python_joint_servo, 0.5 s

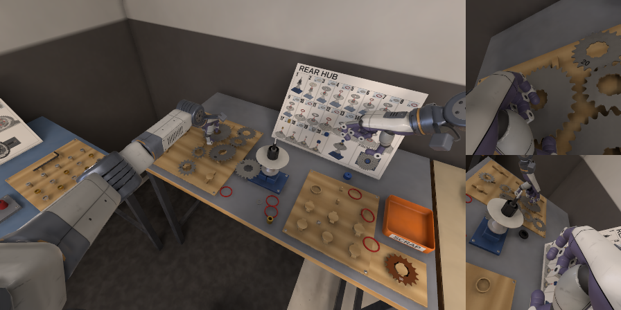R joints 74 54 -70 88 108 -55 -38, 615 -208 198, 10 18 -98, 46 86 21, 28, tips 17 17 107, 16 77 107, 6 44 74, -10 40 66, -21 39 59. L joints 59 22 -49 45 47 -49 16, 773 245 10, 2 -12 -99, -100 0 -2, 31, tips 16 -15 107, 16 -78 108, 6 -44 74, -10 -40 66, -22 -39 59. Torso joints 708. Base. Head 13 45. Camera 129 18 595, 68 16 -71, 23 -97 0
right.servo_j([1.297, 0.944, -1.216, 1.530, 1.887, -0.967, -0.659])
right.gripper.move(0.028)
right.move_thumb(0.017, 0.017, 0.107)
right.move_index(0.016, 0.077, 0.107)
right.move_middle(0.006, 0.044, 0.074)
right.move_ring(-0.010, 0.040, 0.066)
right.move_little(-0.021, 0.039, 0.059)
left.servo_j([1.025, 0.389, -0.848, 0.784, 0.828, -0.852, 0.281])
left.gripper.move(0.031)
left.move_thumb(0.016, -0.015, 0.107)
left.move_index(0.016, -0.078, 0.108)
left.move_middle(0.006, -0.044, 0.074)
left.move_ring(-0.010, -0.040, 0.066)
left.move_little(-0.022, -0.039, 0.059)
torso.move(0.708)
base.move(0.000, 0.000, 0.000)
head.move(0.229, 0.792)

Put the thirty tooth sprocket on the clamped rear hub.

right.gripper.move(0.029)
right.move_middle(0.006, 0.044, 0.073)
left.servo_j([1.018, 0.377, -0.847, 0.755, 0.827, -0.827, 0.269])
left.gripper.move(0.030)
left.move_little(-0.021, -0.039, 0.060)
